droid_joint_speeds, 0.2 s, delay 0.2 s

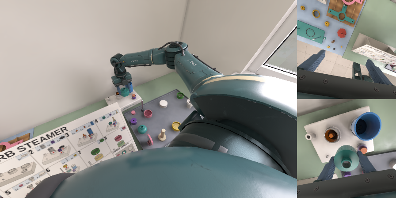R joints 89 39 -104 68 -85 76 -141, 569 -281 134, 0 1 -100, -16 -99 -1, 57. L joints -25 130 36 88 126 -95 21, 438 367 434, 0 0 -100, 0 -100 0, 110. Torso joints 447. Base. Head -43 46. Camera 89 -55 576, 51 -48 -72, -68 -73 0

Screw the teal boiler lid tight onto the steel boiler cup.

[-0.12, -0.48, 0.08, -0.94, 0.07, 0.07, -0.60, 0.56, 0.01, 0.00, 0.00, 0.01, 0.00, 0.00, 0.01, 0.00, 0.000, 0.000, 0.000, 0.00, 0.00, 0.00]
